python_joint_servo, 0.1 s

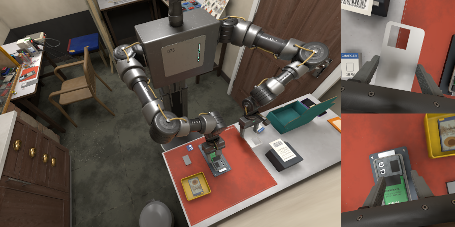R joints 79 -3 -110 88 -69 -32 0, 517 6 75, 37 1 -93, 1 -100 0, 52. L joints 88 36 -119 120 -61 -35 -9, 470 246 104, 32 0 -95, 1 -100 0, 75. Torso joints 876. Base. Camera 744 -252 940, -57 13 -81, 35 93 -9
right.servo_j([1.385, -0.046, -1.927, 1.532, -1.213, -0.554, -0.003])
right.gripper.move(0.052)
left.servo_j([1.529, 0.624, -2.070, 2.101, -1.072, -0.605, -0.162])
left.gripper.move(0.075)
torso.move(0.876)
base.move(0.000, 0.000, 0.000)

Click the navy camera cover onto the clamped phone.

right.servo_j([1.413, -0.001, -1.988, 1.760, -1.258, -0.581, 0.196])
left.servo_j([1.529, 0.625, -2.070, 2.102, -1.071, -0.606, -0.162])
left.gripper.move(0.064)
